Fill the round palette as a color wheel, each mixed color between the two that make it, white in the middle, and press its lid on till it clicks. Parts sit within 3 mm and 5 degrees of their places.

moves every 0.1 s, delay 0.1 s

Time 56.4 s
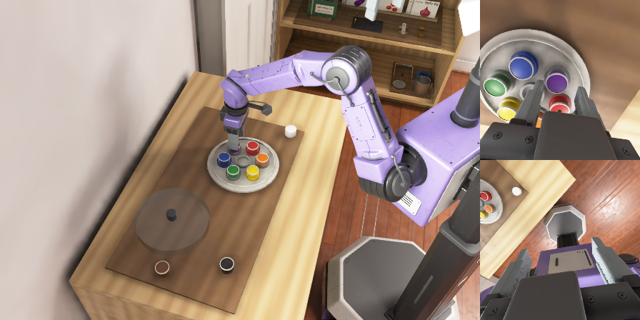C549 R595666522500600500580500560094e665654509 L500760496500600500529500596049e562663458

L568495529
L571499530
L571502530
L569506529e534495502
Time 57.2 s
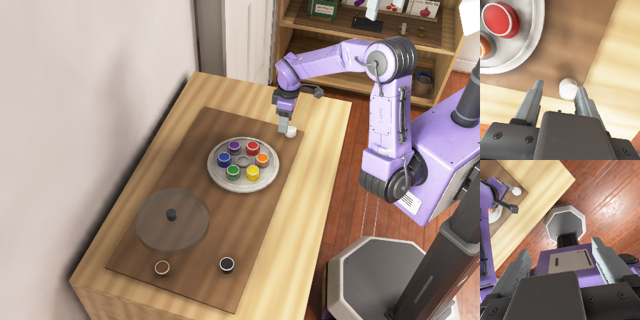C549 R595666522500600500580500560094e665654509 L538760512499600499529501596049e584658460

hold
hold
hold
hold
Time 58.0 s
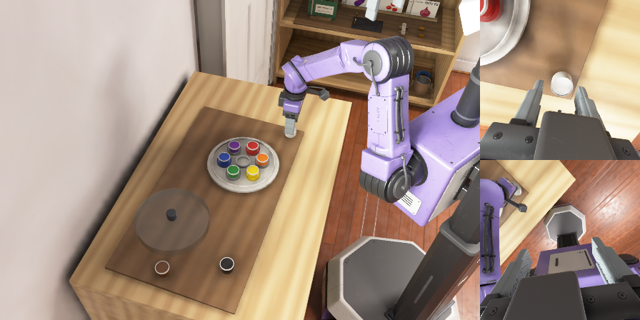C549 R595665522500600500580500560094e666654509 L542764515500600500529500596049e582658461

L500517502
hold
hold
hold
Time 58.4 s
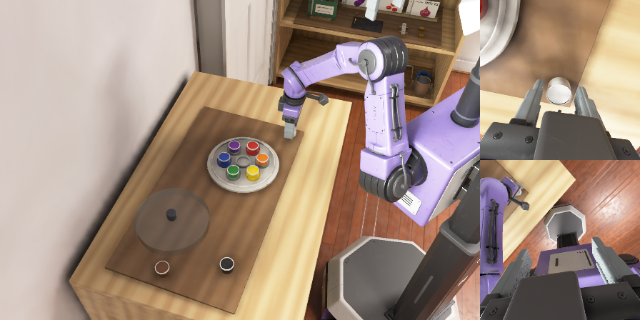C549 R595666522500600500580500560094e666654509 L542770515500600500529500596049e581660464

hold
hold
L500500500500500500482
hold
hold
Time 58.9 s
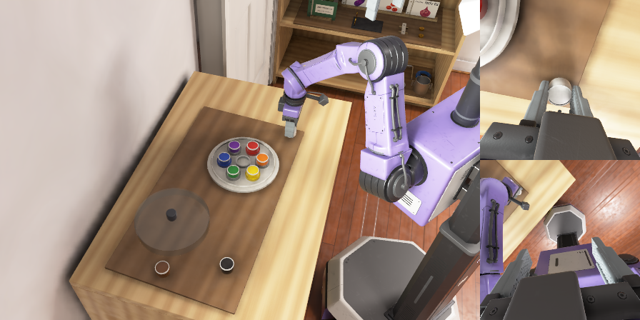C549 R595666522500600500580500560094e666654509 L542770515500600500529500596034e581660464

hold
L501498500500500500495
L501486500
L499473498
L492465492
L482464484
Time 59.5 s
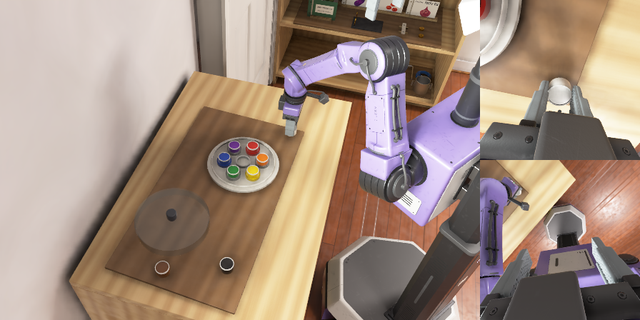C549 R595666522500600500580500560094e666654509 L542767515500600500529500596034e582659463

L470473474
L460482465
L453492459
L450496456
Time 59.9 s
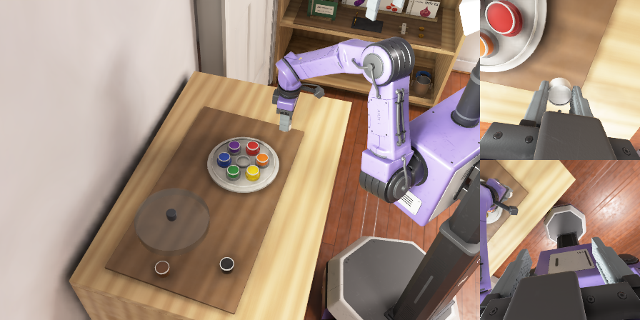C549 R595665522500600500580500560094e666654509 L535758509500600500529500596034e580656456

L449499455
L449500455
L449501456
L451503457
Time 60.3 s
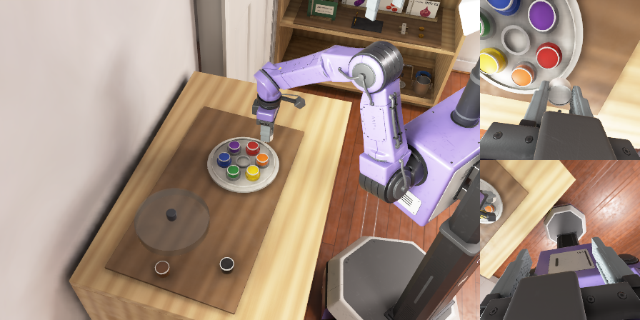C549 R595666522500600500580500560094e666654509 L520757496500600500529500596034e572655449

L458506463
L467508471
L480507482
L490504491
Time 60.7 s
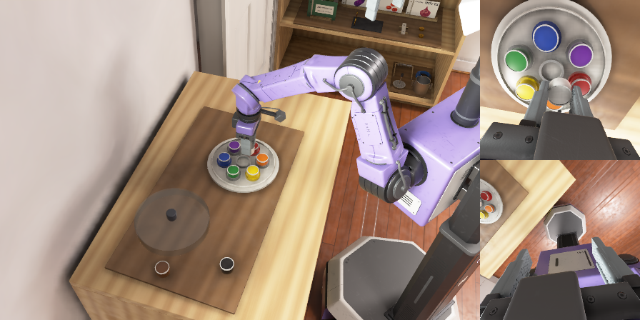C549 R595665522500600500580500560094e666654509 L506758484501600500529500596034e564657445

hold
hold
hold
hold
L500509500
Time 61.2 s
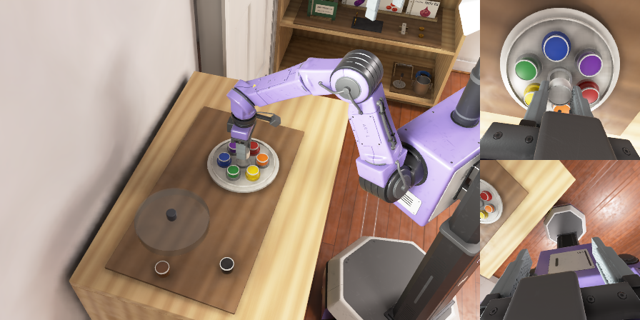C549 R595665522500600500580500560094e666654509 L504759482500600500529500596034e562657445

L500517500
L500523500
L500522500
L499515500
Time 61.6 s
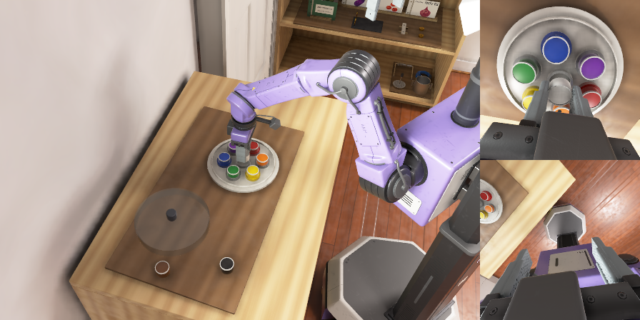C549 R595666522500600500580500560094e666654509 L504763482500600500529500596034e561658446

hold
hold
hold
hold
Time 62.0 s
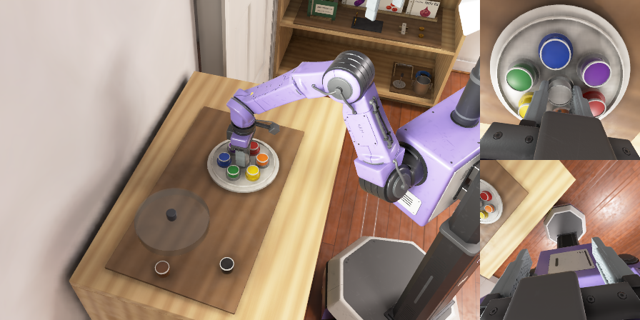C549 R595666522500600500580500560094e666654509 L503767482500600500529500596034e559659447

L500500500500500500515
hold
hold
hold
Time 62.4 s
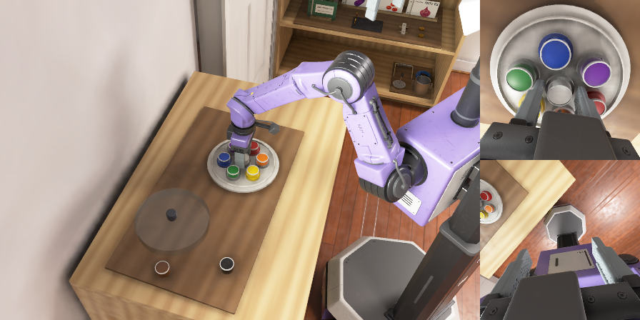C549 R595666522500600500580500560094e666654509 L503767482500600500529500596049e559659447

L501498500
L501488500
L499477498
L491467490
L481465479
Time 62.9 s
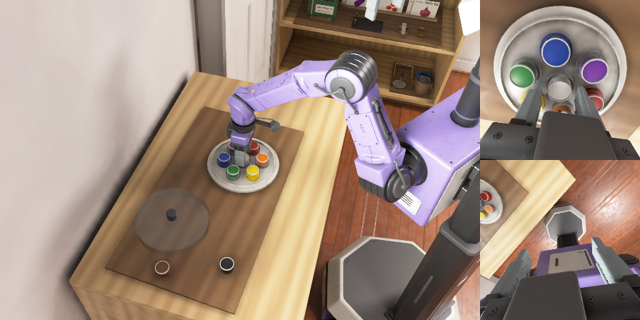C549 R595666522500600500580500560094e666654509 L503763482500600500529500596049e560659446

L468472465
L458483454
L451493446
L448498443
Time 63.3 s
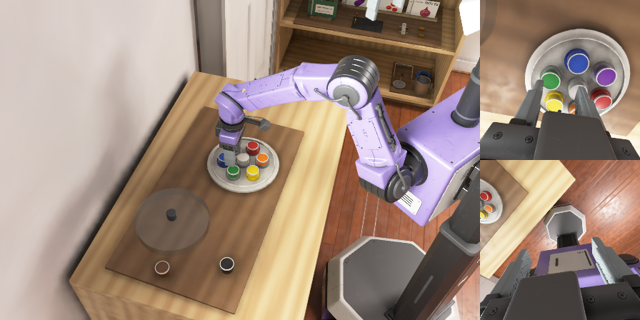C549 R595665522500600500580500560094e666654509 L494755472500600500529500596049e560657440

L448500442
L448500441
L448500441
L448500441
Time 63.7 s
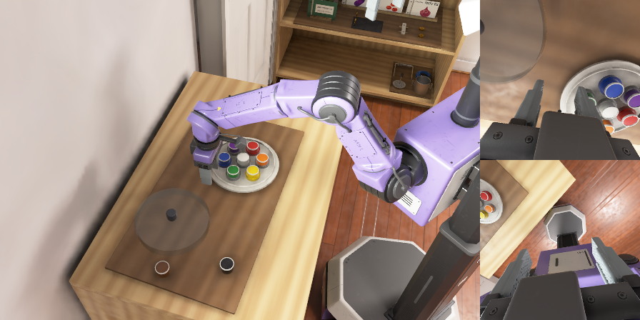C549 R595665522500600500580500560094e666654509 L478754455501600500529499596049e551661432

L448500442
L449501443
L455501450
L463501459
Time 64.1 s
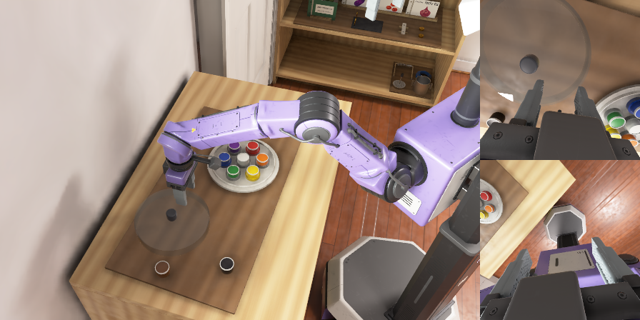C549 R595665522500600500580500560094e666654509 L462754437501600500529499596049e541669425

L476500473
hold
L495499495
hold
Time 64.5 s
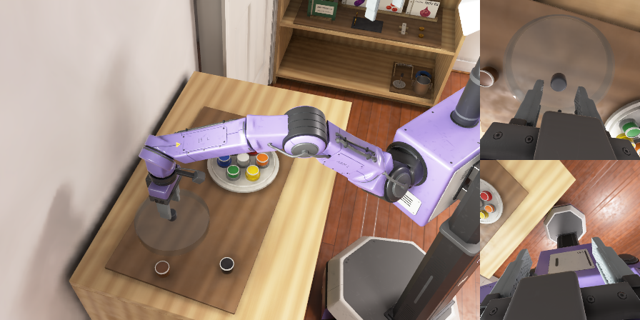C549 R595665522500600500580500560094e666654509 L454755428500600500529500596049e535676421

hold
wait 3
L501510500
L502521499
L502529499
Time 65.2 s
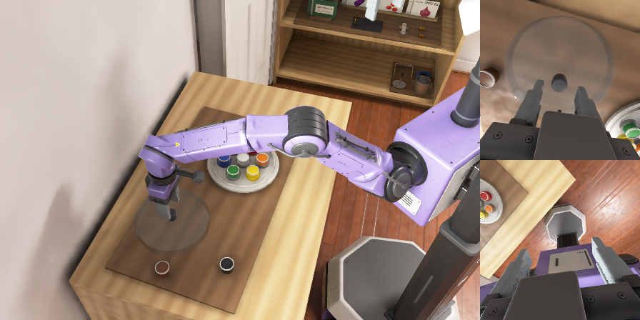C549 R595666522500600500580500560094e666654509 L454755428500600500529500596049e534676422

L501529499
L501521500
hold
hold
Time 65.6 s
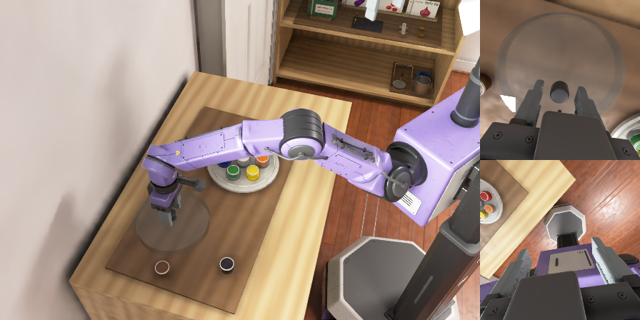C549 R595666522500600500580500560094e666654509 L454763428500600500529500596049e533678422

hold
hold
hold
L500500500500500500472
hold
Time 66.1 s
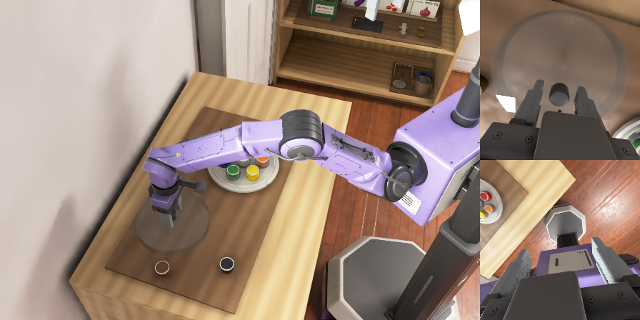C549 R595666522500600500580500560094e666654509 L455765428500600500529500596049e532678422

L500499500
hold
L500488500
L500469500500500500492
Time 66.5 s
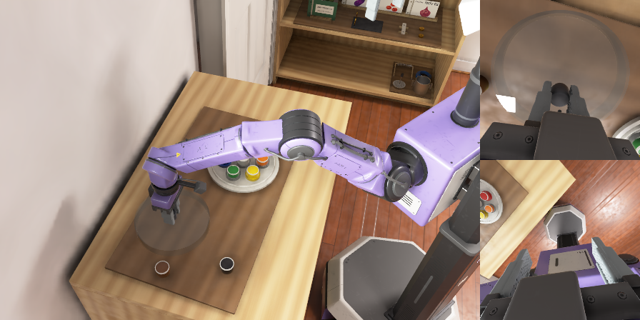C549 R595666522500600500580500560094e666654509 L455764428500600500529500596027e532678422

L506457507e514484498
L517457518
L530468533e527471514
L540481545e532467526
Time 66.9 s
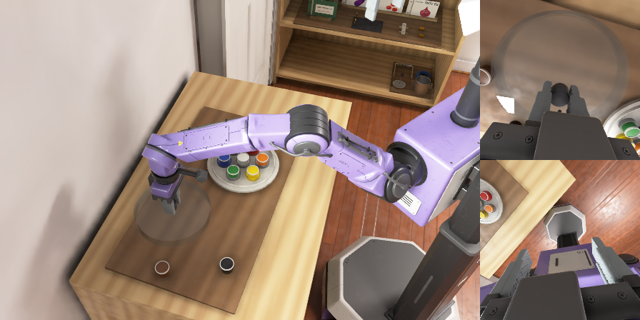C549 R595666522500600500580500560094e666654509 L457754431500600500529500596027e536675421

L547491552e535469531
L551496555e535472530
L552499556
L553499557
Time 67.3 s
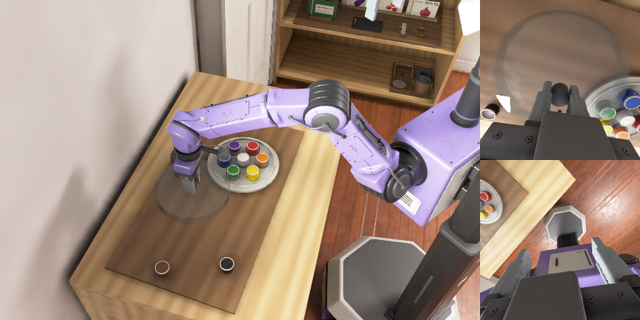C549 R595666522500600500580500560094e666654509 L470750446500600500529501596027e546665429

L552500557
L552500558
L552500558
L553501558
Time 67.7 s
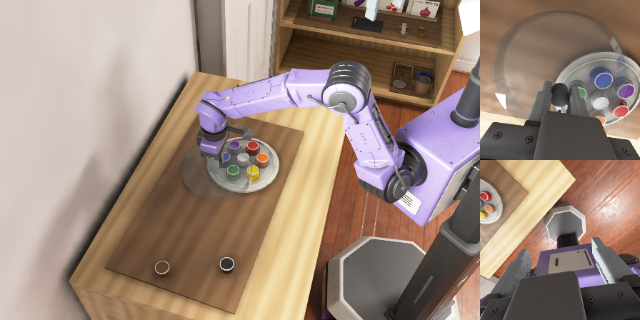C549 R595666522500600500580500560094e666654509 L486750463500600500529500596027e556659437

L548503553
L541506545
L530507532
hold
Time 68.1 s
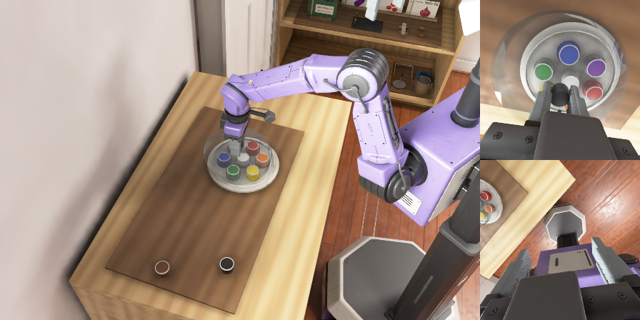C549 R595666522500600500580500560094e666654509 L500751479500600499529501596027e565656444

L508503508
L503501503
hold
hold
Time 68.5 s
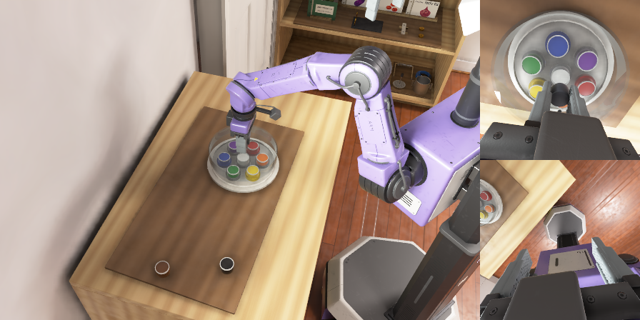C549 R595666522500600500580500560094e666654509 L503753482500600500529500596027e567656446

hold
L500508500
L500516500
L500524500
L500526500
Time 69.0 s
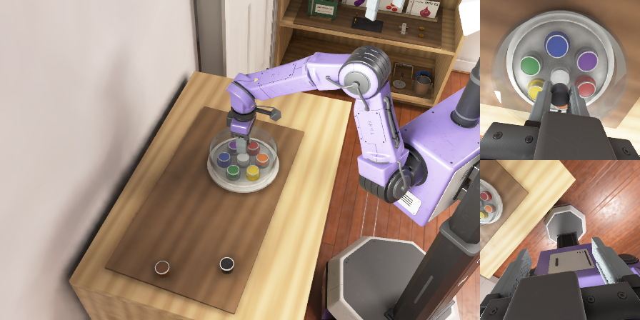C549 R595665522500600500580500560094e666654509 L503754482500600500529500596027e567656447

L500523500
L501518500
L501511500
L500508500
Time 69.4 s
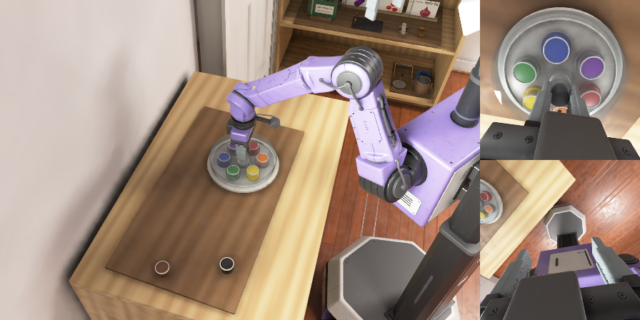C549 R595665522500600500580500560094e666654509 L504761482500600500529500596027e564658449

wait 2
L500510500
L500513500
L500515500
L500517500
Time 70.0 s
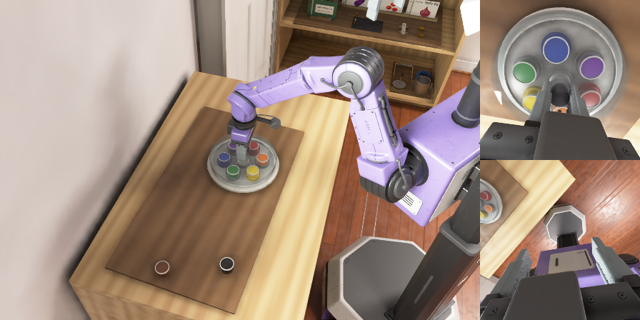C549 R596665522500600500580500560094e666654509 L504761482499600500529500596027e563658449

hold
L500516500
hold
hold
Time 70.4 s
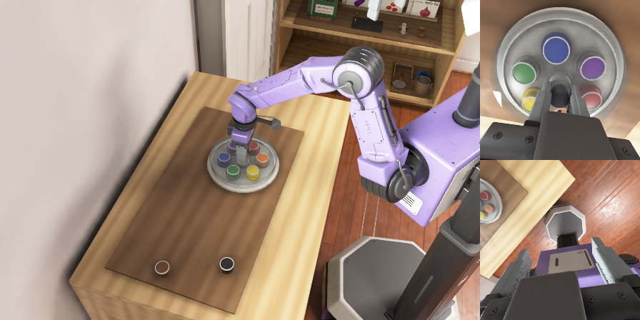C549 R596665522500600500580500560094e666654509 L504762482499600500529500596027e563659449

L500505500
L500498500
L500496500
hold
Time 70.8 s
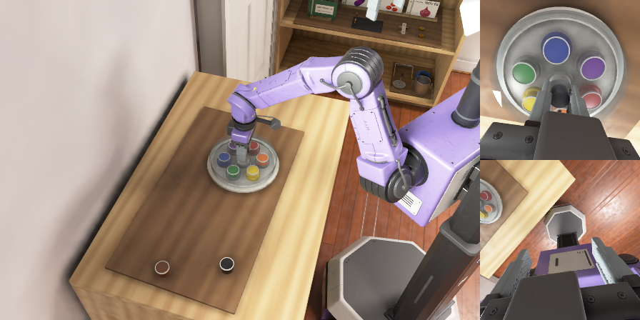C549 R595666522500600500580500560094e666654509 L504762482500600500529500596027e563658449

hold
hold
hold
L501499500
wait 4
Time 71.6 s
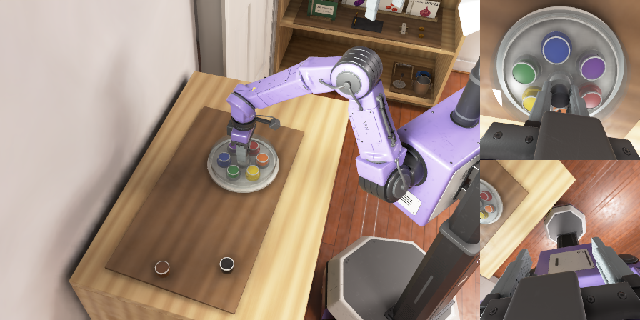C549 R595666522500600500580500560094e666654509 L504762482500600500529500596027e564658449

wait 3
L501499500500500500523
hold
L500500500
hold
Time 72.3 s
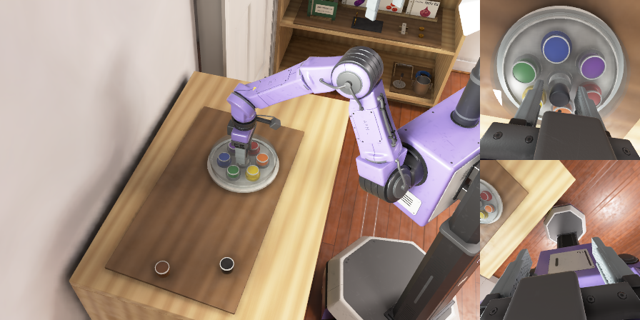C549 R595665522500600500580500560094e666654509 L504762482500600500529500596050e564658449

hold
L500493500
L500480500
L502466500
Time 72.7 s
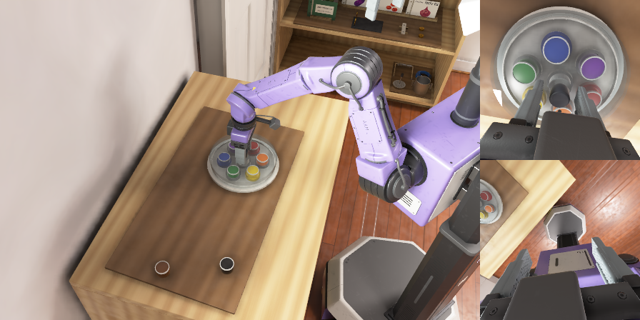C549 R595666522500600500580500560094e666654509 L504761482500600500529500596050e564658449

L505457499
L513454496
L522455493e539487489
L528462492e549491504
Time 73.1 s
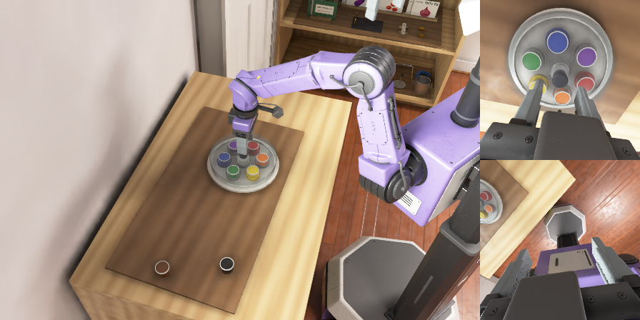C549 R595666522500600500580500560094e666654509 L505749482500600500529500596050e569655446

L529471491e554496520
L523482494e545501524
Le528502518
L506497499
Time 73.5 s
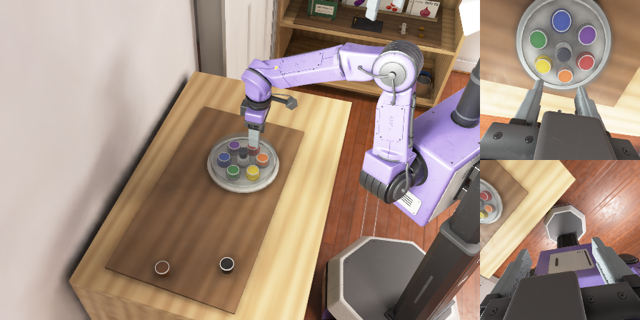C549 R595665522500600500580500560094e666654509 L514740479500600500529500596050e584653448

hold
hold
hold
hold
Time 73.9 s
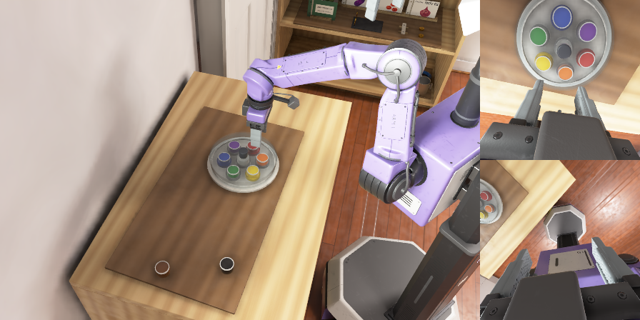C549 R595666522500600500580500560094e666654509 L514740479500600500529500596050e587654450

hold
hold
hold
hold
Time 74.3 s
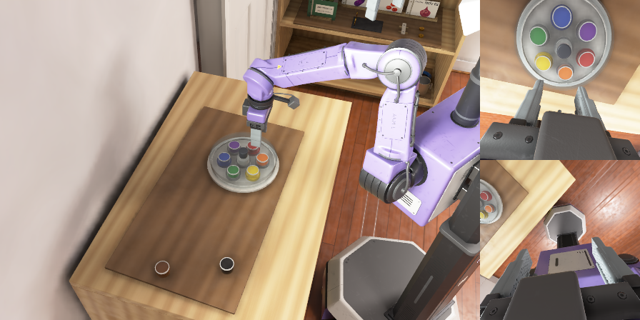C549 R595666522500600500580500560094e666654509 L514740479500600500529500596050e587654450

hold
hold
hold
hold
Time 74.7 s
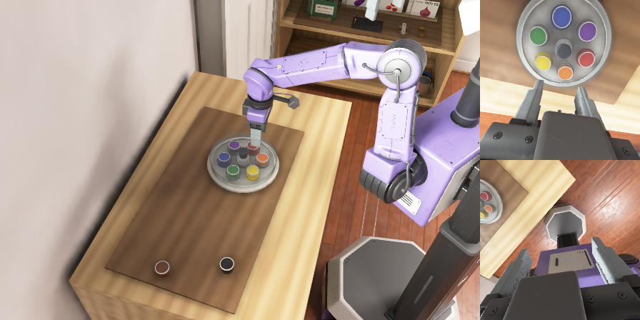C549 R595666522500600500580500560094e666654509 L514740479500600500529500596050e587654450

done
